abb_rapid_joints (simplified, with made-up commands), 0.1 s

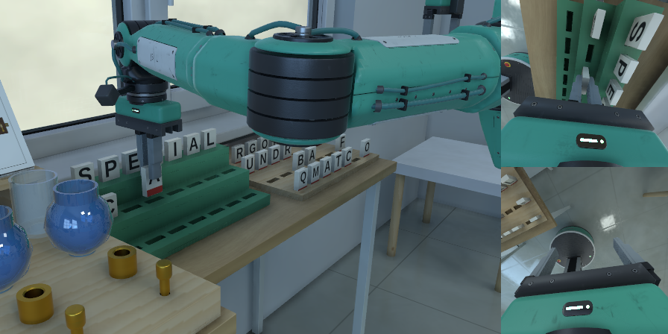R joints 115 53 -89 117 -67 101 -114, 467 -236 266, 0 0 -100, 0 -100 0, 110. L joints 94 91 -92 98 90 -92 -70, 457 626 90, 0 -1 -100, 97 23 0, 11. Torso joints 475. Base. Camera -266 1002 369, 73 -60 -32, -63 -78 2
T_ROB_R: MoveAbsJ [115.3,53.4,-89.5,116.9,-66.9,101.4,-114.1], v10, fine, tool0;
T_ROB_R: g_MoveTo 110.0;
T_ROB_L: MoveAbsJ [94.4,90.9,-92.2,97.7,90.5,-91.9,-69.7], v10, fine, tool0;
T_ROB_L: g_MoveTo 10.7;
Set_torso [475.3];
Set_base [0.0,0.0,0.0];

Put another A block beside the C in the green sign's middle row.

T_ROB_L: MoveAbsJ [93.5,92.1,-91.5,94.0,89.9,-91.6,-74.6], v300, fine, tool0;
T_ROB_L: g_MoveTo 0.0;
